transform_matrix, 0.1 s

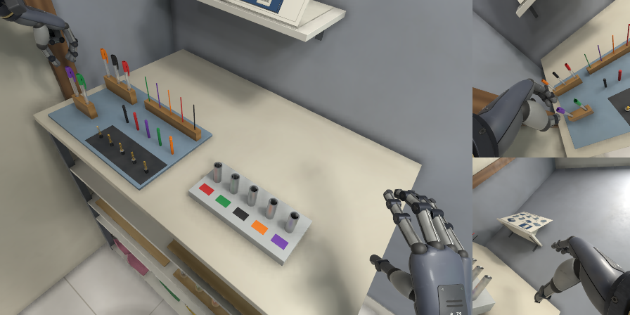R 542 -254 181, 67 61 -43, 32 28 90, 96, tips 15 -12 123, 21 106 124, 4 106 125, -13 107 122, -28 104 102. L 497 562 166, 0 0 -100, -100 -7 0, 22, tips 15 -28 125, 24 -65 126, 7 -66 125, -10 -40 66, -22 -39 60. Base. Camera 214 -183 553, 58 38 -72, 61 -79 8
right matrix: -0.668 0.318 0.673 0.542 0.744 0.283 0.605 -0.254 0.002 0.905 -0.426 0.181; gripper: 0.096; thumb: 0.015 -0.012 0.123; index: 0.021 0.106 0.124; middle: 0.004 0.106 0.125; ring: -0.013 0.107 0.122; little: -0.028 0.104 0.102
left matrix: 0.071 -0.998 -0.001 0.497 -0.998 -0.071 -0.003 0.562 0.003 0.001 -1.000 0.166; gripper: 0.022; thumb: 0.015 -0.028 0.125; index: 0.024 -0.065 0.126; middle: 0.007 -0.066 0.125; ring: -0.010 -0.040 0.066; little: -0.022 -0.039 0.060
base: 0.000 0.000 0.000

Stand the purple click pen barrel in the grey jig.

right matrix: -0.668 0.318 0.672 0.542 0.744 0.283 0.605 -0.254 0.002 0.905 -0.426 0.181
left matrix: 0.070 -0.998 -0.002 0.496 -0.998 -0.070 -0.004 0.560 0.004 0.002 -1.000 0.147; index: 0.024 -0.065 0.125; little: -0.021 -0.039 0.060
